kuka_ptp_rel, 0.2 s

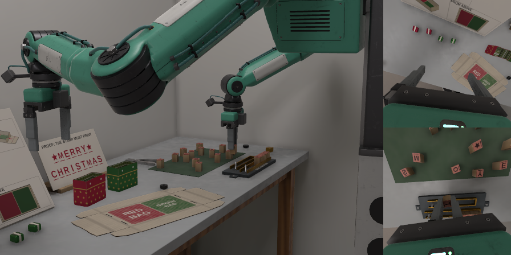R joints 6 67 -45 106 53 -64 39, 382 -438 77, 1 -1 -100, -5 -100 1, 20. L joints 41 42 -46 94 56 -98 36, 593 303 234, 0 0 -100, 0 -100 0, 110. Torso joints 829. Base. Camera -117 1284 486, 35 -92 -19, -94 -35 -1

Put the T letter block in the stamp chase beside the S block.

R: PTP_REL {A1 -0.20, A2 2.50, A3 -3.29, A4 2.67, A5 -1.04, A6 2.66, A7 -17.20}
R: GRIP(0.0)
